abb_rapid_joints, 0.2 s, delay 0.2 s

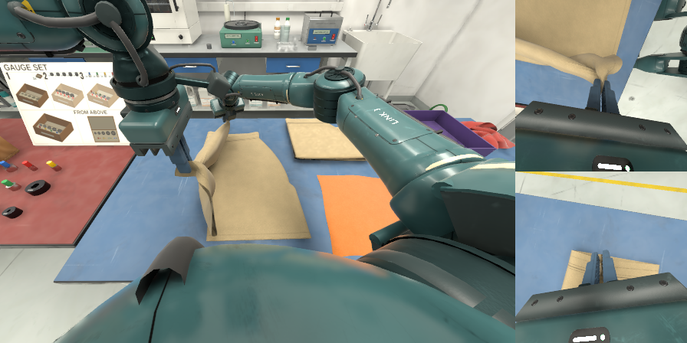R joints 90 16 -104 51 -104 51 -139, 726 -141 90, 57 2 -82, 6 -100 1, 8. L joints 118 19 -95 107 -63 86 -26, 354 14 243, 0 -1 -100, -93 37 -1, 5. Torso joints 347. Base. Head -22 49. Camera 102 -29 472, 61 -24 -75, -37 -93 0
T_ROB_R: MoveAbsJ [89.8,16.1,-104.0,51.4,-104.1,51.0,-139.1], vmax, fine, tool0;
T_ROB_R: g_MoveTo 7.6;
T_ROB_L: MoveAbsJ [118.3,19.4,-95.5,107.5,-63.4,85.9,-25.6], vmax, fine, tool0;
T_ROB_L: g_MoveTo 4.8;
Set_torso [346.7];
Set_base [0.0,0.0,0.0];
Set_head [-21.8,48.8];

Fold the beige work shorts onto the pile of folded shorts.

T_ROB_R: MoveAbsJ [89.8,16.0,-104.0,51.2,-104.2,50.9,-139.1], vmax, fine, tool0;
T_ROB_R: g_MoveTo 5.5;
T_ROB_L: MoveAbsJ [118.3,19.6,-95.5,107.5,-63.4,86.0,-25.7], vmax, fine, tool0;
T_ROB_L: g_MoveTo 0.0;
Set_base [-20.1,-53.5,-0.1];
